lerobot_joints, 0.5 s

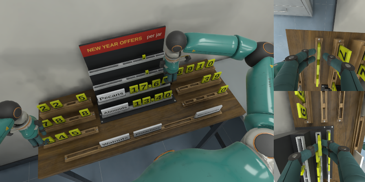R joints 114 63 -66 108 -85 96 71, 503 -141 154, 11 -2 -99, -99 1 -11, 3, tips 0 -9 145, 12 10 147, -12 11 146. L joints 104 109 -83 110 -77 79 23, 426 449 87, 0 0 -100, 100 -2 0, 18, tips 0 18 146, 12 -17 147, -12 -18 146. Torso joints 386. Base. Camera 56 124 803, 54 -14 -83, -31 -95 -4
{"right_j1.pos": 113.7, "right_j2.pos": 63.3, "right_j3.pos": -66.3, "right_j4.pos": 107.5, "right_j5.pos": -84.9, "right_j6.pos": 96.2, "right_j7.pos": 71.3, "right_grip.pos": 2, "right_thumb_x.pos": 0.0, "right_thumb_y.pos": -9.1, "right_thumb_z.pos": 145.4, "right_index_x.pos": 11.5, "right_index_y.pos": 10.3, "right_index_z.pos": 146.8, "right_middle_x.pos": -11.5, "right_middle_y.pos": 11.0, "right_middle_z.pos": 145.6, "left_j1.pos": 103.9, "left_j2.pos": 109.3, "left_j3.pos": -83.2, "left_j4.pos": 110.3, "left_j5.pos": -76.9, "left_j6.pos": 79.0, "left_j7.pos": 22.8, "left_grip.pos": 14, "left_thumb_x.pos": 0.0, "left_thumb_y.pos": 17.7, "left_thumb_z.pos": 145.5, "left_index_x.pos": 11.5, "left_index_y.pos": -16.9, "left_index_z.pos": 146.5, "left_middle_x.pos": -11.5, "left_middle_y.pos": -17.7, "left_middle_z.pos": 146.2, "t1.pos": 386.4, "forward.pos": 0.0, "left.pos": 0.0, "turn_left.pos": 0.0}

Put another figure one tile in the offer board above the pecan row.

{"right_j1.pos": 112.1, "right_j2.pos": 62.1, "right_j3.pos": -67.6, "right_j4.pos": 106.5, "right_j5.pos": -86.9, "right_j6.pos": 95.2, "right_j7.pos": 72.1, "right_grip.pos": 0, "right_thumb_x.pos": 0.0, "right_thumb_y.pos": 5.5, "right_thumb_z.pos": 138.3, "right_index_x.pos": 11.5, "right_index_y.pos": -2.3, "right_index_z.pos": 141.8, "right_middle_x.pos": -11.5, "right_middle_y.pos": 0.1, "right_middle_z.pos": 140.6, "left_j1.pos": 101.4, "left_j2.pos": 108.8, "left_j3.pos": -84.5, "left_j4.pos": 111.0, "left_j5.pos": -78.1, "left_j6.pos": 75.2, "left_j7.pos": 23.4, "left_grip.pos": 1, "left_thumb_x.pos": 0.0, "left_thumb_y.pos": 8.3, "left_thumb_z.pos": 145.5, "left_index_x.pos": 11.5, "left_index_y.pos": -7.9, "left_index_z.pos": 146.6, "left_middle_x.pos": -11.5, "left_middle_y.pos": -10.4, "left_middle_z.pos": 146.2, "t1.pos": 386.3, "forward.pos": -0.2, "left.pos": 0.1, "turn_left.pos": 0.0}
